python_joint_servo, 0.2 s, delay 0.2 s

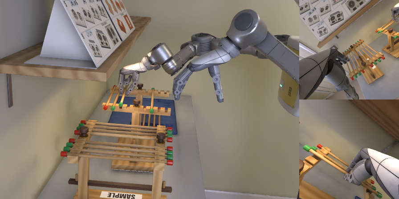R joints 79 39 -79 93 37 -67 82, 795 -59 303, 21 1 -98, 98 2 21, 0, tips 17 38 134, 17 60 136, 7 48 72, -11 45 63. L joints 22 86 8 130 80 -89 46, 519 431 461, 0 0 -100, -100 0 0, 104, tips 9 10 133, 25 -112 135, 6 -113 135, -11 -113 131. Torso joints 891. Base. Camera 616 1404 755, 4 -95 -31, -100 -7 6
right.servo_j([1.376, 0.689, -1.383, 1.618, 0.639, -1.167, 1.435])
right.gripper.move(0.000)
right.move_thumb(0.017, 0.038, 0.134)
right.move_index(0.017, 0.060, 0.136)
right.move_middle(0.007, 0.048, 0.072)
right.move_ring(-0.011, 0.045, 0.063)
left.servo_j([0.388, 1.496, 0.139, 2.277, 1.389, -1.547, 0.799])
left.gripper.move(0.104)
left.move_thumb(0.009, 0.010, 0.133)
left.move_index(0.025, -0.112, 0.135)
left.move_middle(0.006, -0.113, 0.135)
left.move_ring(-0.011, -0.113, 0.131)
torso.move(0.891)
base.move(0.000, 0.000, 0.000)

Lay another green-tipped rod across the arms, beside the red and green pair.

right.servo_j([1.375, 0.692, -1.382, 1.620, 0.638, -1.166, 1.434])
right.move_thumb(0.017, 0.045, 0.133)
right.move_index(0.018, 0.052, 0.134)
